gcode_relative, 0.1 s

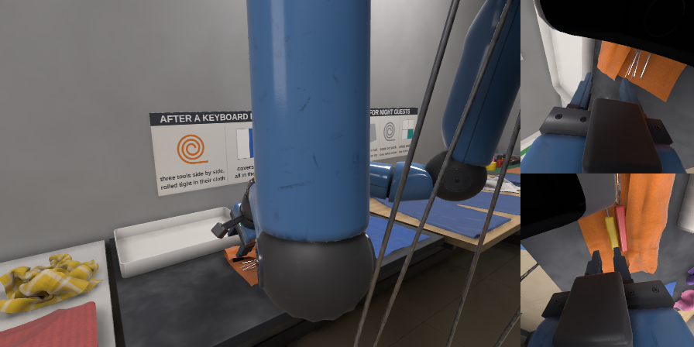R 431 -28 55, 14 0 -99, 99 0 14, 24. L 477 100 76, 66 0 -75, -75 0 -66, 50. Base. Camera -127 381 388, 84 -50 -20, -51 -86 -4

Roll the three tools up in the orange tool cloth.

T1 G91 G1 X-3.0 Y2.2 Z-1.0 A-0.1 B-0.2 C0.0 S24.3
T2 G91 G1 X-2.3 Y1.7 Z0.0 A0.0 B-1.0 C0.0 S50.4
